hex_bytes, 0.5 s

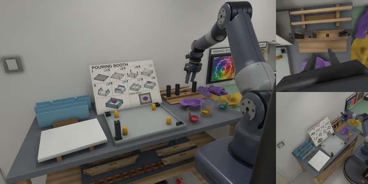R 326 307 1039, -12 98 17, 83 1 55, 42. Base. Camera 443, -1 34 94, 100 4 0

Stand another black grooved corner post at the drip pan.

9DACCA8C376B804A8C9EC800800800
